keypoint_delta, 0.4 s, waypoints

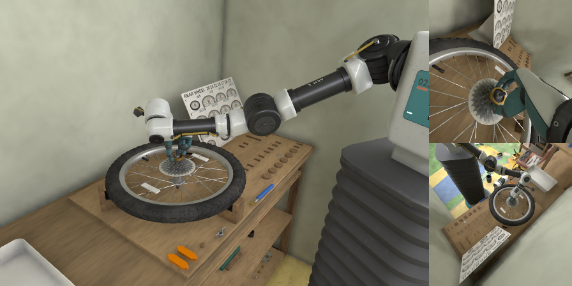R -114 531 950, 0 100 0, 54 0 84, 42, tips 13 18 124, 24 75 125, 5 75 125, -10 43 56, -22 42 51. Base. Camera 1477, 2 45 89, 100 -4 0

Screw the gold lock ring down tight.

R499500499498499494504499506t501497500i500504500m501505500r500497508l500498506 B500500500
